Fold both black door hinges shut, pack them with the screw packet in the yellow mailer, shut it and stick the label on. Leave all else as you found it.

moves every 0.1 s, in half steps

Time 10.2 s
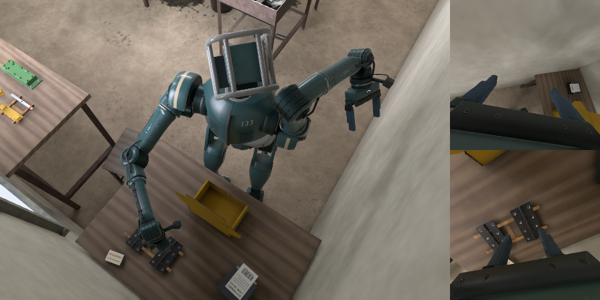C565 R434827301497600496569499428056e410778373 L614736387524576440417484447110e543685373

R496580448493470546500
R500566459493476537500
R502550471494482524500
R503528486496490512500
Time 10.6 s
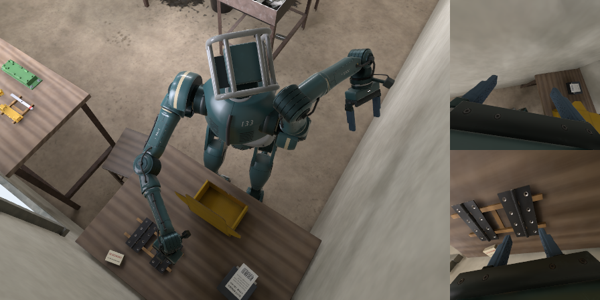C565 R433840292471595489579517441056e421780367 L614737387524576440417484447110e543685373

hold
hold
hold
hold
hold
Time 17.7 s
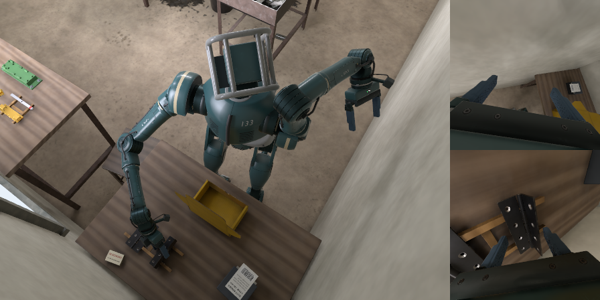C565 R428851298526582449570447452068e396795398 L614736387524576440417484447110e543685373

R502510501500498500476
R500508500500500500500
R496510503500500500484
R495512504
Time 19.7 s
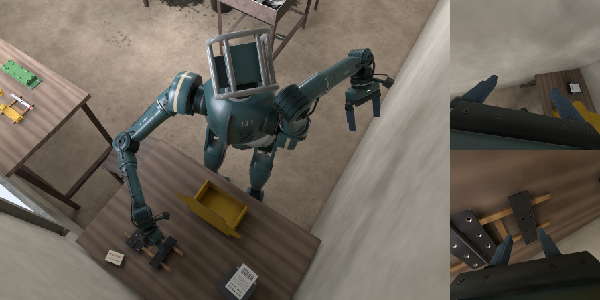C565 R423844302510590458578467446052e394790396 L614736387524576440417484447110e543685373

R456482535521504532500
R451488537521504532500
R452492533524504531500
R454494530524502531500
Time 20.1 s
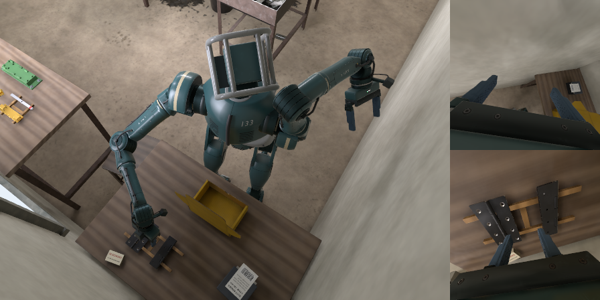C565 R413842309487596474581495441052e393784394 L614736387524576440417484447110e543685373

R458498527525502529500
R464504524522502526500
R473508517518500521500
R485508508511500513500
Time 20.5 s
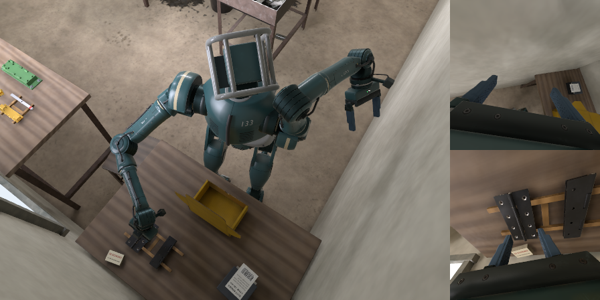C565 R406843314470595488579518442052e394782390 L614736387524576440417484447110e543685373

hold
hold
hold
R502522501500498500500
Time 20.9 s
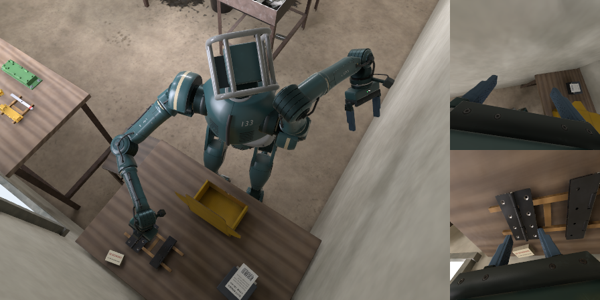C565 R406843314469594489579519442052e395782389 L614736387524576440417484447110e543685373

R502544501e507514499
R499552502500498500500e507514499
R498544499500498500500
R500534500500498500500
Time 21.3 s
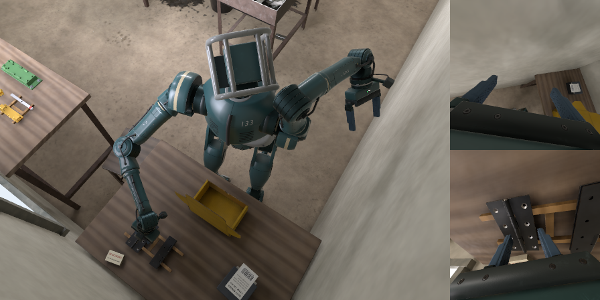C565 R406854314469594489580519443052e397785389 L614736387524576440417484447110e543685373

R500522500
R500510500
hold
hold
R499504502500500500486
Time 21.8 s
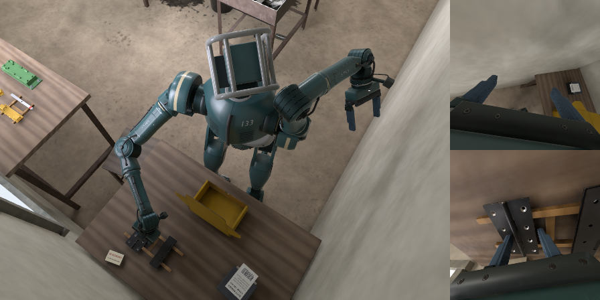C565 R406855314469594488580519443052e397786389 L614737387524576440417484447110e543685373

R496502503498500499500
R496500503495500493500
R499502502489500483500
R499500502485500478500
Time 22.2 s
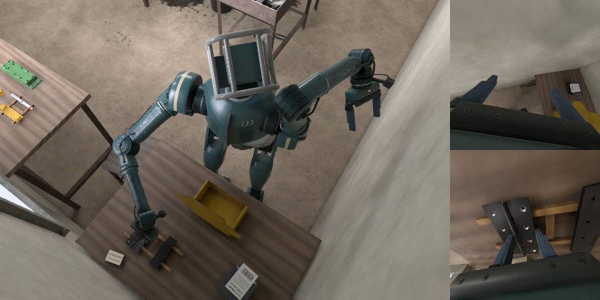C565 R405854314476596483581510442042e395786392 L614737387524576440417484447110e543685373

R499500502484500475500
R499500502482500474495
R497500501482500474500
R497502501485500478500
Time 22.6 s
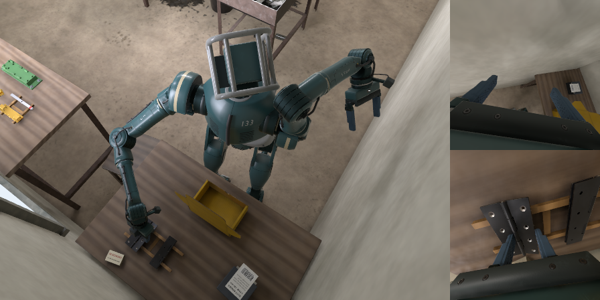C565 R405853314493596471581489442042e390787400 L614737387524576439417484447110e543685373

R497502501487500482510
R500504500492500489504
R503504499497500496500
R503508499505500507500
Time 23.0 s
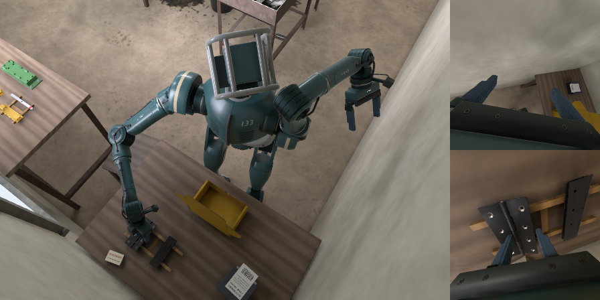C565 R405852314497595468580483443046e389787404 L614737387524576439417484447110e543685373

R503510499512500516500
R503512499516500520500
R503514499519500524500
R503514499520500527500e527494453
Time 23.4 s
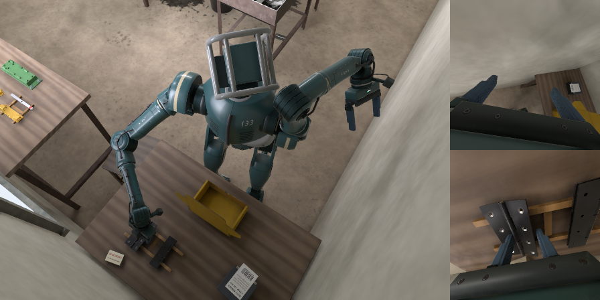C565 R405854314481596479581504442046e392787396 L614736387524576439417484447110e543685373

R504512500520500527500
R503512499517500523500
R502510501512500516492
R499506502502500501500
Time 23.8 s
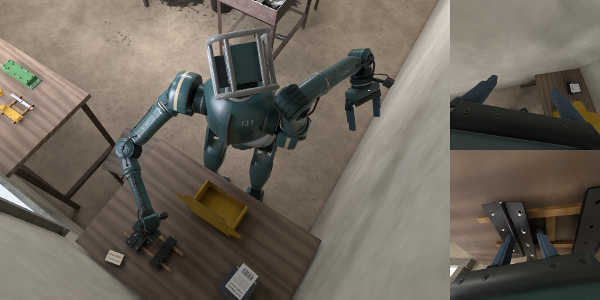C565 R405855314467594490580522444042e398786388 L614737387524576440417484447110e543685373

R495502504491500486482
R494502506484500475500
R492502507481500472485
R491502509481500472500
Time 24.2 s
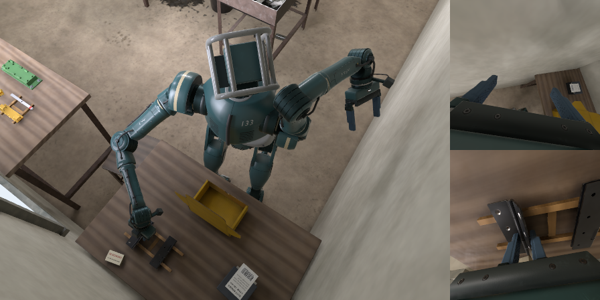C565 R404854315482596479582502442020e393786395 L614737387524576439417484447110e543685373

R492504507480500473490
R491504509483500477493
R494504506487500482500
R495504504494500490500
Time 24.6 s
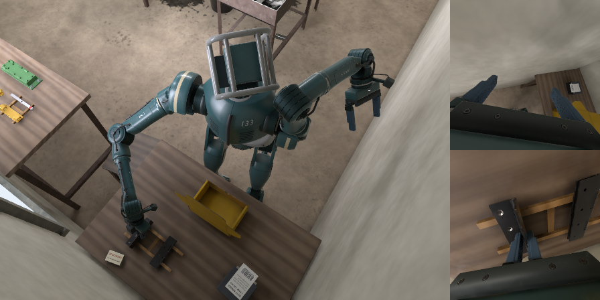C565 R403853316496595468581484443011e388787405 L614737387524576440417484447110e543685373

R495506504498500495500
R496506503
hold
hold
hold
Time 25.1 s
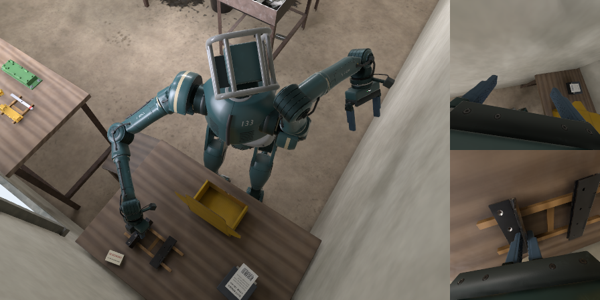C565 R403853316498595467580482443012e387787406 L614737387524576440417484447110e543685373

R498496504499500497513
R498486504497500494524
R496484503492500489500
R495486502488500484519
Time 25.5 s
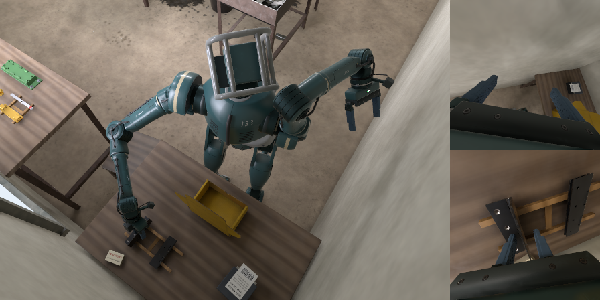C565 R402851316504593464579475444040e386786408 L614736387524576440417484447110e543685373

R494490503487500482500
R494490503487500482516
R493488505487500482500
R492488507487500482514
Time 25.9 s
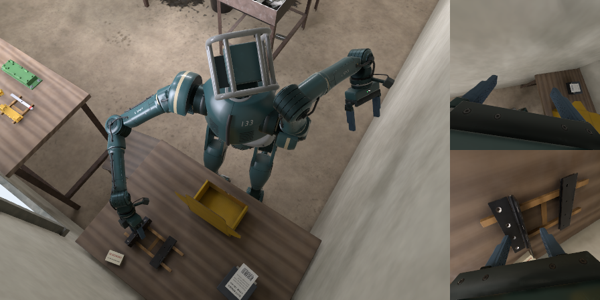C565 R401848317516588455575460447065e384786414 L614736387524576440417484447110e543685373

R490488506488500484500e489492528
R490490506490500485500
R495492504492500489500
R499498502497500496500
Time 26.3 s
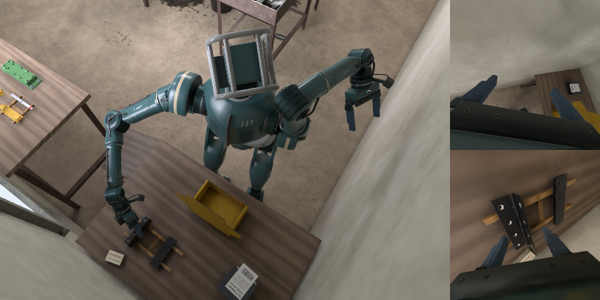C565 R399846318523583450570450450072e382785419 L614736387524576440417484447110e543685373

hold
hold
hold
hold
R500510500498500499500
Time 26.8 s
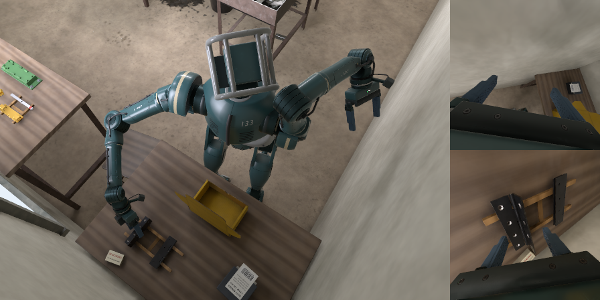C565 R399847318523583450571450450072e382785419 L614736387524576440417484447110e543685373

R499518502497500496500
R499524502497500496500
R498520499497500496489
R500516500
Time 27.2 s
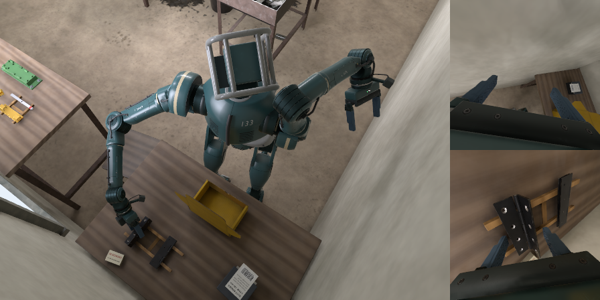C565 R399851318526582448569447451067e383787420 L614736387524576440417484447110e543685373

R500510500498500499477
R500508500
R497506501500500500485
R495506504
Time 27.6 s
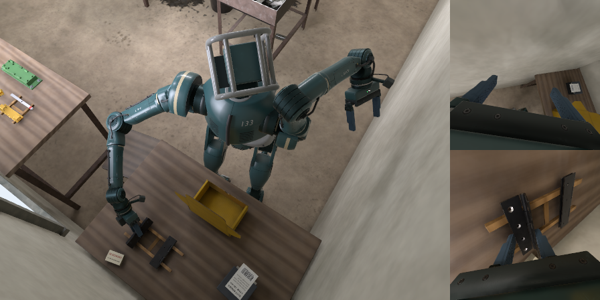C565 R399853319526581448569447451039e384788420 L614736387524576440417484447110e543685373

R494508506500500500490
R492508507500500500489
R493510505502500501490
R491508504502500501490
